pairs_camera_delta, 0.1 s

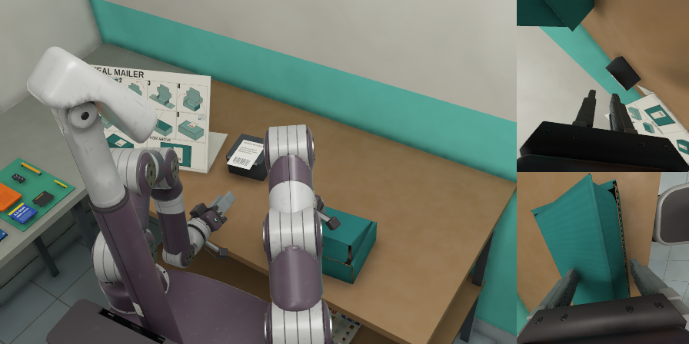R 136 154 1572, 23 54 81, -45 79 -41, 94. L -89 74 1679, 48 -56 67, -67 26 70, 27. Base. Camera 1311, -11 -72 -69

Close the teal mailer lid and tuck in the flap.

R: position x=-5 y=+10 z=-4 rotation rx=-0.3 ry=-0.1 rz=+0.2 grip=-1 | L: position x=+6 y=-26 z=+32 rotation rx=-8.1 ry=+7.8 rz=-11.2 grip=+1 | base forward=+0 left=+0 turn_left=+0.0
